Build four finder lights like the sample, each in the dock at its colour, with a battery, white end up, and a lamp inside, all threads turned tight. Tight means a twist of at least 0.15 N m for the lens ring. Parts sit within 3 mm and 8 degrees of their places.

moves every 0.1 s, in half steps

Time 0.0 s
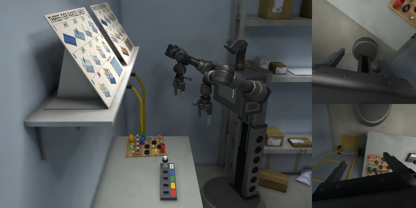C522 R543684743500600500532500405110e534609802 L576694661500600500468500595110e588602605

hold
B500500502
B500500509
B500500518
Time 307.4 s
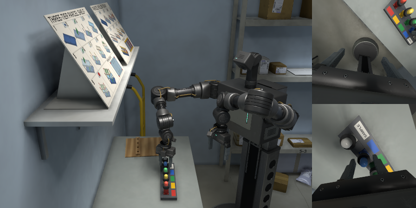C522 R512745611500600500590500457051e503650666 L577694561500600500451500587110e599602508

R502426500500486500500e502426500
R504404503500478500500e506404503
R511400508500474500500e511398506
R525410521500474500500e511410520
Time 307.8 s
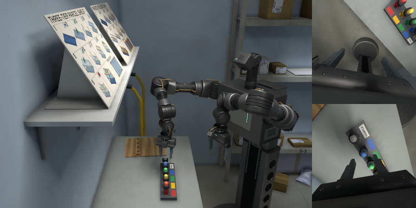C522 R512728612499600499595500469051e504634667 L577694561500600500451500587110e600602508

R541430534500476498500
R555452545500476498500
R556468547502478500500
R548482539502482500500
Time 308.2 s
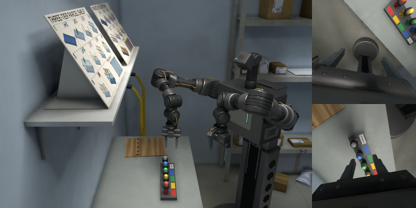C522 R522717620500600500599500485051e505624673 L577694561500600500451500587110e599602508

R532488524500488498500
R518494513500494498500
R507498505
hold
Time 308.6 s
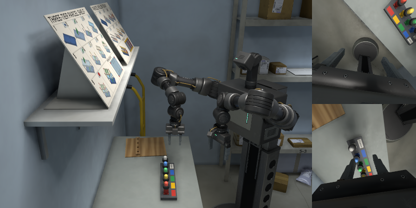C522 R526715623500600500600500491051e505623675 L577694561500600500451500587110e599602508

hold
hold
hold
hold
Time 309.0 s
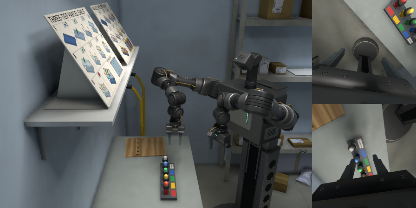C522 R526715623500600500600500491051e505623675 L577694561500600500451500587110e599602508

hold
hold
hold
hold
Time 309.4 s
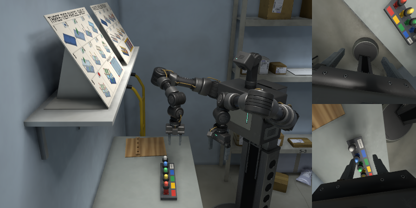C522 R526715623500600500600500491051e505623675 L577694561500600500451500587110e599602508

done
